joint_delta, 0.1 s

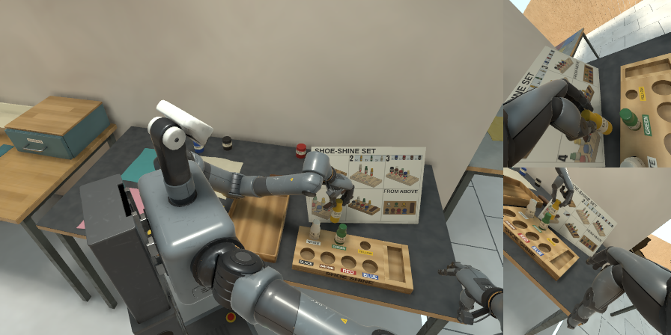R joints 67 83 -90 61 -19 63 87, 614 -415 175, 9 15 -98, 51 84 17, 96, tips 17 -13 122, 29 106 123, 6 107 125, -18 107 121. L joints 39 13 -39 109 11 -100 47, 564 -8 169, -1 0 -100, -99 11 1, 17, tips 16 -29 123, 25 -63 125, 6 -63 125, -13 -42 56. Torso joints 635. Base. Camera -25 -545 994, 33 68 -66, 89 -46 -3

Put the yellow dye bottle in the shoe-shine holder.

R500500500500500500500500t500500500 L567495473416539543528485t502487497i499508498m500506498r500499500
